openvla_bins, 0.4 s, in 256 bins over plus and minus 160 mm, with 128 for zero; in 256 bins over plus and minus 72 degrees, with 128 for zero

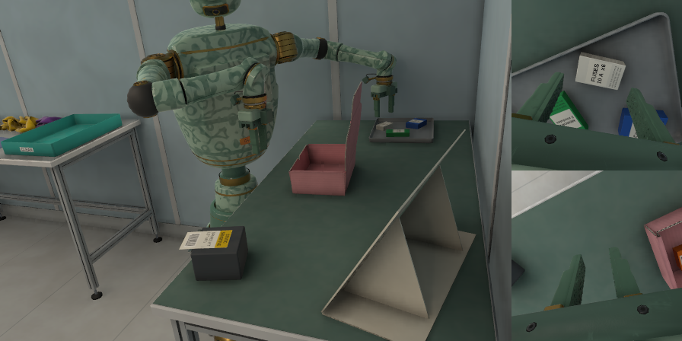R 12 -67 1226, 11 92 37, 55 -37 75, 30. L 545 -249 1801, 11 92 38, 83 -29 48, 75. Base. Camera 595, -12 -92 -38

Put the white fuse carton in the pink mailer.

128 128 128 128 128 128 69 133 160 146 128 127 128 181 128 128 128
